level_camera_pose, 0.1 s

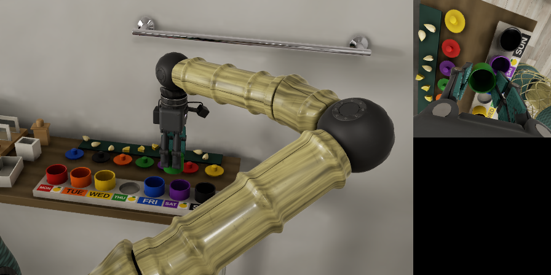R -56 604 976, 0 100 1, -14 1 -99, 50. Camera 714, 2 49 87, 100 -5 0
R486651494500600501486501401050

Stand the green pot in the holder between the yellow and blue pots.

R473651491500600501486501401048
